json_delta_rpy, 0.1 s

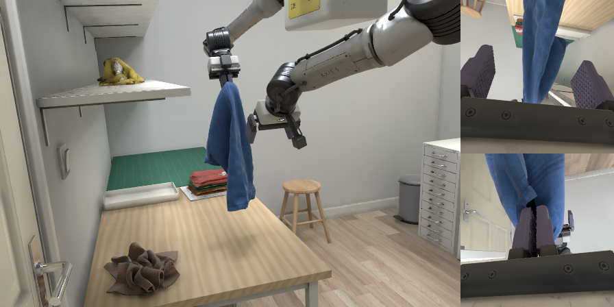R 300 -110 516, 0 50 -86, -100 0 0, 4. L 269 175 413, 0 -71 -71, 100 1 0, 94. Base. Camera 592 1068 576, -23 -95 -22, -97 25 -6

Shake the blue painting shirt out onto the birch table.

{"right": {"position": {"x": 0.0, "y": 0.0, "z": -0.5}, "grip": 0.07}}
